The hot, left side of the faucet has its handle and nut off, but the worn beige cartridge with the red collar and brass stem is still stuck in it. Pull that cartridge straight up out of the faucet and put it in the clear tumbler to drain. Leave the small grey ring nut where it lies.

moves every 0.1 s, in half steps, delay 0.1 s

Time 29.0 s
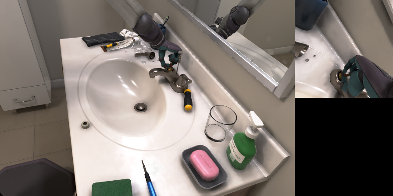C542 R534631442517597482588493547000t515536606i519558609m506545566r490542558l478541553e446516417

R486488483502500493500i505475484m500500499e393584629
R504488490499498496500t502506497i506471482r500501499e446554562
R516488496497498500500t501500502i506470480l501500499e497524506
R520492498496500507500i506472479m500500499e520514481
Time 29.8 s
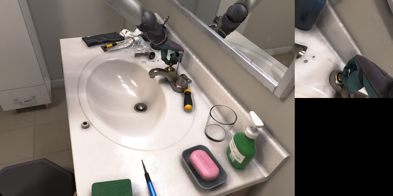C542 R536630443513597480588498548000t520552595i519549608m506544564r490543557l479541552e435526430

Rt499501504i503485487m500500501r500500501
R504494493500500500500t499499506i503487490l500500501
Rt498496507i502490492m500500502r500499502l500500502
Rt498494508i502493494m500500503r500499502
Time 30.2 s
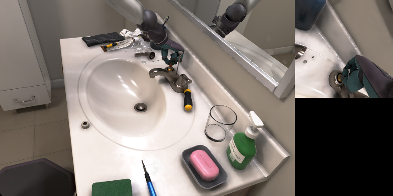C542 R536630443513597479588498547000t520552596i520549609m506544565r490542558l478541552e435527430

Rt497491509i500499497m500499504r500499503l501499502
R499498499t498492508i501498496m500499504r500499503l501499503
Rt498493508
Rt498495507i502495494
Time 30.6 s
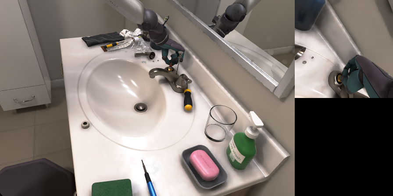C542 R536630443513597479588498547000t520551597i519550610m507543569r490541561l479540556e436528430

Ri501494494
Rt498495507i501493494
Rt498495506
R499496499t498492507i501497495
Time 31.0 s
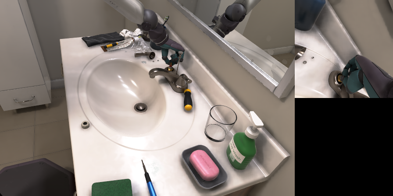C542 R536630444513597479588498547000t520551597i519550610m507543570r490541562l479540556e435528430

R497494500t498486507i500506497m500500502r500500502l500500502
R494486500t498479510i499514498m500499503l500499503
R492478500501500499500t498481509i498514499m500500502r500500502
R490472498502500496500t499485506m500500502r500500502
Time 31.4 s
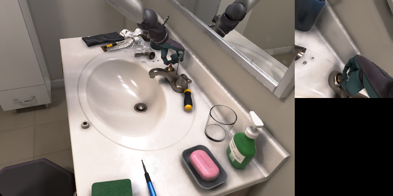C542 R536629444513597479588498547000t519537603i518560608m507543572r490541564l479539559e435527431

R489470497t498491502m500501502r500500502
R489470497502500496500t499496501i500501500
R489472497502500496500
R490478498t500501500
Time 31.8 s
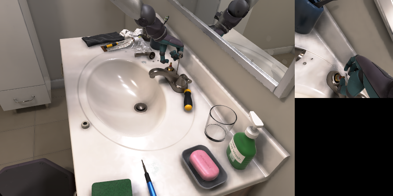C542 R535625444515597480588496547013t517527607i517566608m507543574r490540566l479539559e435521431

hold
hold
R496496498
hold
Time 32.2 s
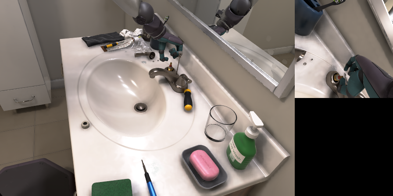C542 R534623444516597480588495547012t517527607i517566608m507544574r490540566l479539559e436517430

hold
hold
hold
hold
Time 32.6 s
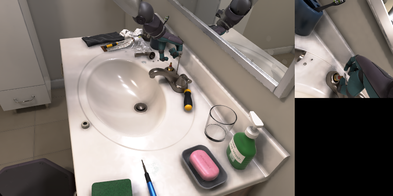C542 R534623444516597480588495547012t517527607i517566608m507544574r490540566l479539559e435516430

hold
R499498496
hold
hold
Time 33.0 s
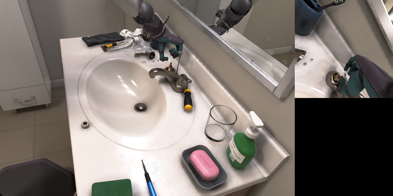C542 R534623443516597480588495547012t517527607i517566608m507544574r490540566l479539559e436516430

hold
hold
R499496499
hold
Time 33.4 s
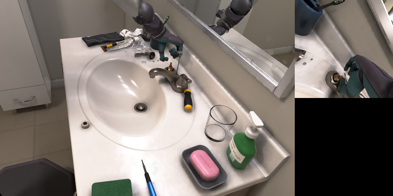C542 R534623443516597480588495547012t517527607i517566608m507544574r490540566l479539559e436516429

Re497504503
Re497506503
Re494506503
Re493508504
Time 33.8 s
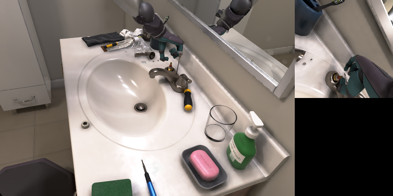C542 R534623443516597480588495547012t517527607i517566608m507544574r490540566l479539559e436516430

Re491510505
R496496498e490512507
Re487512507
Re486518508
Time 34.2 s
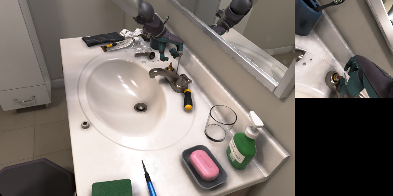C542 R534623443516597480588495547012t517527607i517566608m507544574r490540566l479539559e435517430

Re484520510
Re484522510
Re483522508
Re483526508
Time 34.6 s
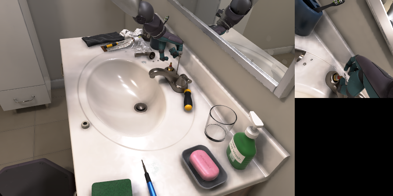C542 R534622444516597480588495547012t517527607i517566608m507544574r490540566l479539559e432520431

Re481528507
Re480530508
Re480532508
Re481532507
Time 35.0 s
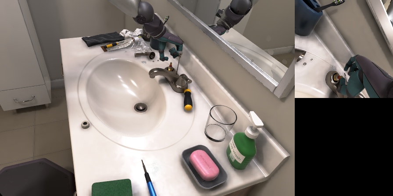C542 R534622444516597480588495547012t517527607i517566608m507544574r490540566l479539559e430523432

Re481532507
R499498499e483532505
Re484532504
Re484532504
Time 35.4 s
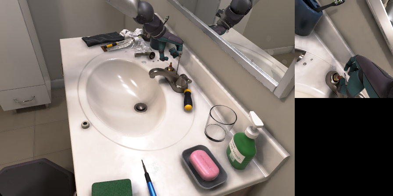C542 R534622444516597480588495547012t517527607i517566608m507544574r490540566l479539559e427528433

Re484532504
Re486532502
Re484534501
R497500497e487532501
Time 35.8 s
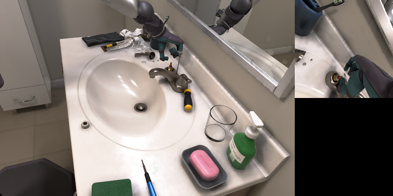C542 R534622444516597480588495547012t517527607i517566608m507544574r490540566l479539559e424532433

Re489528500
hold
Re493520501
hold
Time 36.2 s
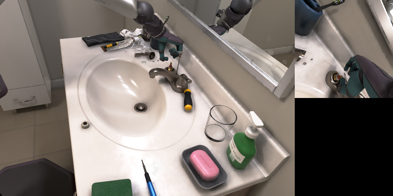C542 R534623443516597480588495547012t517527607i517566608m507544574r490540566l479539559e422537433

hold
hold
R499500499
hold
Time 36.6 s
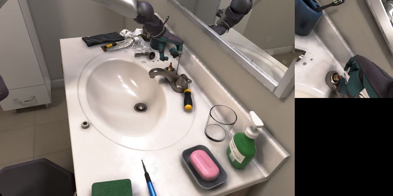C542 R534622443516597480588495547012t517527607i517566608m507544574r490540566l479539559e422538433

hold
R502510493
R505520487
R503530486
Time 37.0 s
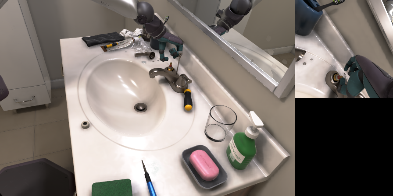C542 R534623443516597480588495547012t517527607i517566608m507544574r490540566l479539559e422538433

R503534489
R500532492
R500528494e510518499
R499520499e504516502
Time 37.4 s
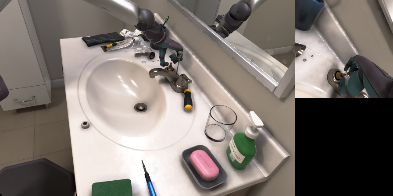C542 R535628441516597480588495547012t517527607i517566608m507544574r490540566l479539559e424540432

Re501512501
hold
hold
hold
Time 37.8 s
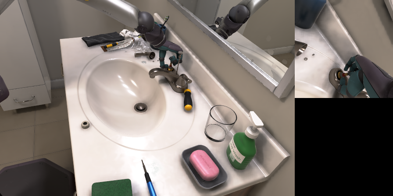C542 R535630441516597480588495547012t517527607i517566608m507544574r490540566l479539559e425541432

Rm499500501
hold
hold
R499502499
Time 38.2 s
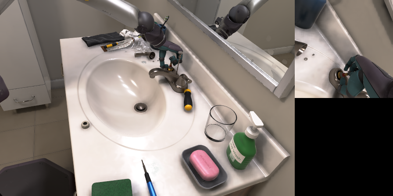C542 R535630441516597480588495547012t517528607i518566608m506543574r490540566l479539559e425541432

hold
hold
R499506499t500505500i500495500
R499508499
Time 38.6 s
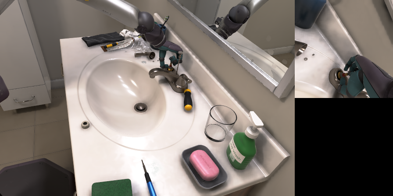C542 R535630442516597480588495547012t517528607i518566608m506543574r490540566l479539559e425541432

Ri501495500m500500501
Ri501494500
Rt501501500
Rt500502500i500494500
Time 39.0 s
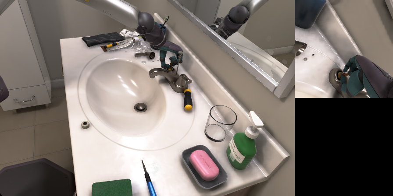C542 R535631442517597480588495547003t517533607i518559608m506543573r490540566l479539559e425542431

Rt500503500i500494500
Rt501503498i501495497m500500501
R497508497m500501500r500500499l500500499
Rm500501499r500500498
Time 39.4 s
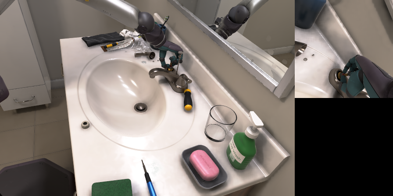C542 R535631442517597480588494547001t518534607i519556608m506543573r490540566l479539559e425542431

Rt500505498i500496498m500500499l500501498
Ri500495498r500500498
Rt500505498i501494498m500499499
Rt500506497r500500498l501500499
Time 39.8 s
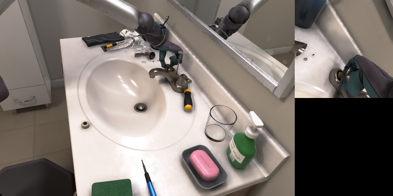C542 R535631442516597480588495547001t518534606i519556607m506544571r490540563l478540557e425542431

hold
R497502497t501507497i502492497m500500499
R496500498
R496496498t501509496i501491496m500500499r500501499l500500499
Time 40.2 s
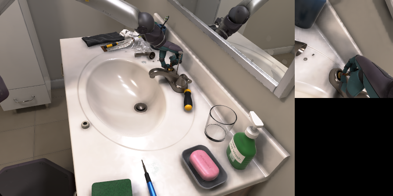C542 R535631441517597480588495547000t518534606i520556608m506543570r490540562l479540556e425542431

R499496501
R508498506497500508500t501510494i501490494m500500499
R515500507496500510500
R499492499501500499500t501512494i502490494m500501499r500500499l500501499
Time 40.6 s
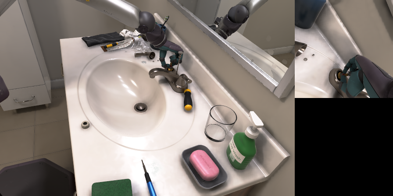C542 R535631442514597480588497547000t518534607i519555608m506543569r490541561l479540556e425542432

R480486491509500483500t501513493i502490494
R493492496504500493500t501514492i502489493m500500499
R510500504496500507500t502515491i503487491
R500496500497500503500t501513493i502484489r500500499
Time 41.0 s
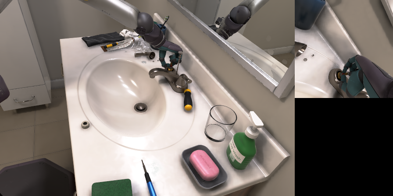C542 R535630442517597482588493547000t518536606i520556610m506544568r490541560l478541555e425539430

R483490491504500490500
R497494497502500496500t502516491i503485489m500500499l500500499
R513502505496500510500i503483488
R500496500497500503500t503515490i504482486
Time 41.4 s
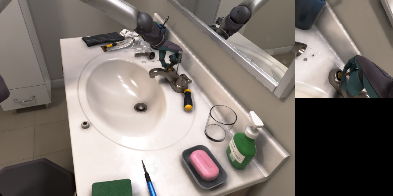C542 R535630442517597482588493548000t517535607i519556610m506544567r490541560l478541554e425539430

R483490491504500490500
R496494498502500496500t503519490m500501499r500501499
R513500505496500510500
R501494499497500503500t504518489i505481485l501500499
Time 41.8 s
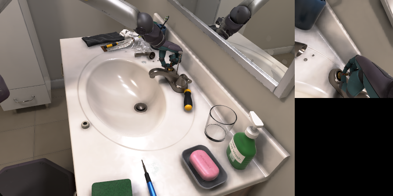C542 R535630442517597482588493548000t517535607i518556610m506544566r490542559l478541554e425539430

R485490490504500490500t504519488i505481485
R497494497502500496500t503521488r499500499
R513500505496502510500t503521487i505480483m500500499
R501496499496502504500
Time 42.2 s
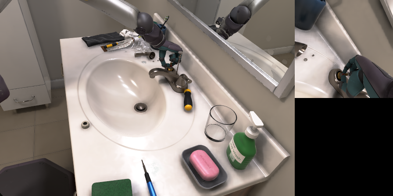C542 R535630442518597482587493548000t517535607i518555610m506545566r490542558l479541553e425539430

R482488490504502490500
R483490491506500489500t504523485i505479482r500501499l500501499
R494494497500500500500
R501496499i506476479m500500499
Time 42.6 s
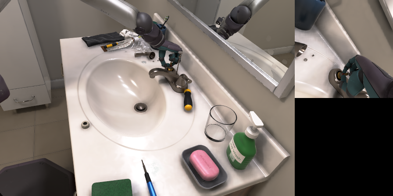C542 R535630442519597483588491547000t517536607i519557610m506545565r490542558l478541552e425538430

hold
Rt504523484i506476478r500500499
R499496499499500501500
Rt504524483i506475477m500500499l500500499
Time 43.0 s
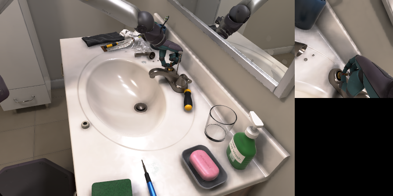C542 R535630442517597481588494547000t517536607i518556610m506545564r490543557l478542552e425541431

hold
hold
hold
R500494500
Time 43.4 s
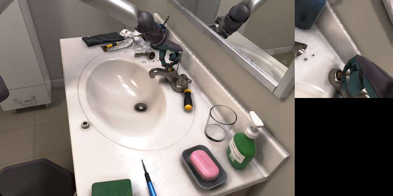C542 R535630442516597480588495547000t517536607i519556610m506545563r490543556l478542551e424541432

R511498506497500506500
R517500509496500510500
R500492500501500499500
R479486490509500486500
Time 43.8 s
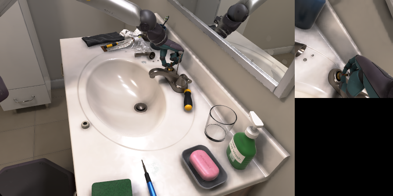C542 R535630442513597479588498547000t517534607i519554610m506544563r490543556l478542551e425543432

R494492497504500493500t504526482i506477479m500501500r500501499
R511498506497500508500
R500492500497500503500e497518514
R483486491504500490500e489468491
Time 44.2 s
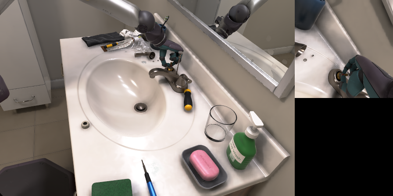C542 R535630442515597480588496548001t517534607i519554610m506545563r490543556l478542551e425541431

R494492497502500496500e493494504
R511498506496500510500e510540513
R500494500498500504500t504525481i506476477
R483488491504500490500
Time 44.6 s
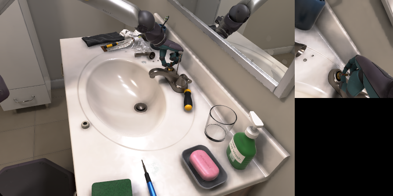C542 R535629442515597480588497548001t517534607i519554610m506545563r490543556l478542551e425543433

R496492498502500496500
R511498506496500510500
R500494500497500506500
R483488491504500490500
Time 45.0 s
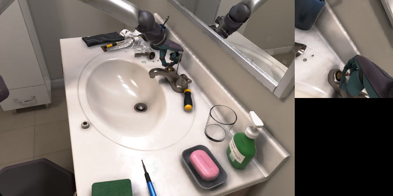C542 R535629442515597480588496548001t517534607i519554610m506545563r490543556l478542551e424542432

R496492498502500496500
R511498506496500510500
R500494500498500504500e497522514
R483488491504500490500e487470493
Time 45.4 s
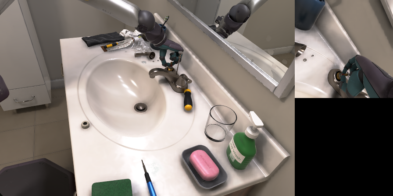C542 R535629442515597480588496548000t518534607i519554610m506545563r490543556l478542551e424541432

R496492498502500496500
R511498506494500508500
R499496501497500506500
R480494494504500493500
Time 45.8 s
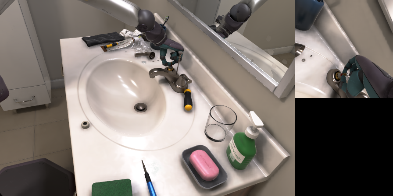C542 R536628442516597480588495548000t517534608i519554609m506545563r490543556l478542551e424542433

R491502503503500497500i506478481
R502508514494500511500t507521486i505477481
R488504511497500506500t507520485i505478483
R472498502504500493500
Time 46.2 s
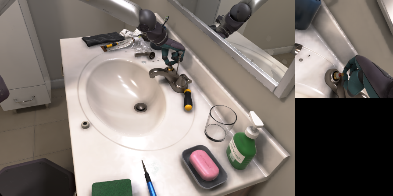C542 R537627441516597480588495547000t514542605i520550607m506545563r490543556l478542551e424542432

R483506508503500497500t507522483i505478481
R502512514494500511500t508522483
R490506507497498506500t508522482i506477479
R472500499503498492500e487470495
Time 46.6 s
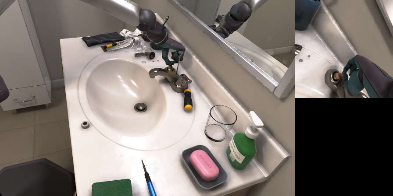C542 R537627441516597481588495547000t514543605i520550608m506545563r490543556l478542551e424542432

R486506505501500499500
R502512514494500511500i506477479
R488506508497500506500
R470498498504500490500
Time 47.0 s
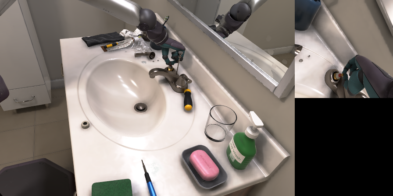C542 R537627441515597481588496547000t513543606i519550608m506545563r490543556l478542551e424542433

R472500499504500490500
R484506504499500501500t509522482
R488508508
R490506507496498507500
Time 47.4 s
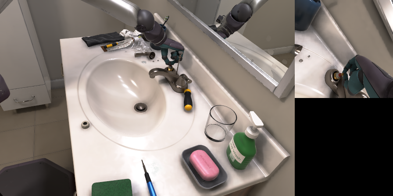C542 R536627441518597482588492547000t513544606i519551608m506545563r490543556l478542551e423540432

Ri506476478
hold
hold
R487506507t508522481
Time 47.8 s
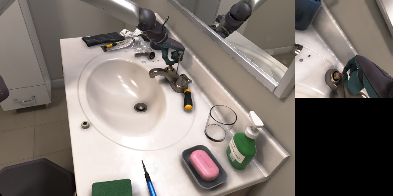C542 R536627441517597481588494547000t513544606i519551608m506545563r490543556l478542551e424542433

hold
Rt507514489i504484486m500500502r500499502l501500501
Rt505499497i500500496m500497505r500497506l501499503
Rt503486501i498513499m500499507r500498508l501497506
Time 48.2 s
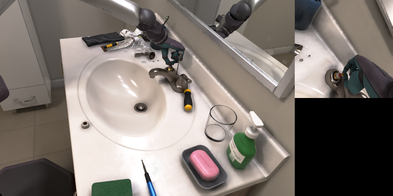C542 R536627441517597481588494547000t513544606i519551608m506545564r490542557l478541552e424542433

Rt503484502i498514500m500499509r500499507l501498507
Rt504485504l500499505
Rt503492501r500500502
Rt502498499l500500501
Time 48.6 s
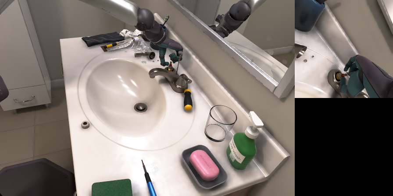C542 R535628442516597481588495548012t517527608i518565607m506543574r490541565l479539559e423542434

Rt501501499
hold
R499500499
hold
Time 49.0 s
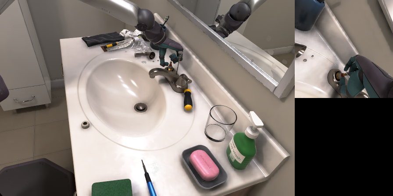C542 R535628442516597481588495548011t518528607i517565607m506543574r490541566l479539559e423542434

hold
R499506499
R499514499
R499518499
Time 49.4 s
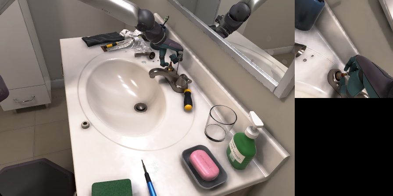C542 R535629442516597481588495548011t518528607i517565607m506543574r490541566l479539559e423542433

R499518499
R499514499
Rm500500502
hold
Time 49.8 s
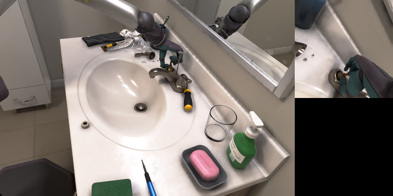C542 R535630442517597481588494548011t518528607i517565607m506543572r490541566l479539559e424543433

hold
Rt500505500i501495501
hold
Ri501495500
